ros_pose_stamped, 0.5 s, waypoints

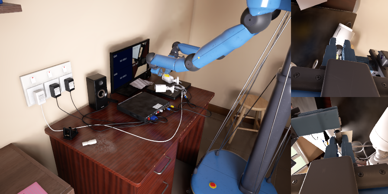R 611 -79 127, -7 70 -71, 7 -71 -71, 12. L 657 -58 118, 7 -71 -71, 7 -70 71, 16. Base. Camera -55 1230 708, 48 -74 -48, -83 -56 3
right_pose: {position: {x: 0.6112, y: -0.0788, z: 0.1270}, orientation: {x: -0.923, y: -0.044, z: 0.019, w: 0.381}}
right_gripper: {position: 0.0122}
left_pose: {position: {x: 0.6573, y: -0.0585, z: 0.1176}, orientation: {x: 0.922, y: 0.045, z: 0.020, w: 0.383}}
left_gripper: {position: 0.0159}
base: {forward: 0.0000, left: 0.0000, turn_left: 0.000}

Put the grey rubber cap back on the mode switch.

right_pose: {position: {x: 0.6105, y: -0.0704, z: 0.1178}, orientation: {x: -0.924, y: -0.045, z: 0.020, w: 0.380}}
right_gripper: {position: 0.0000}
left_pose: {position: {x: 0.6566, y: -0.0584, z: 0.1182}, orientation: {x: 0.922, y: 0.045, z: 0.021, w: 0.383}}
left_gripper: {position: 0.0000}
base: {forward: 0.0001, left: 0.0000, turn_left: 0.000}
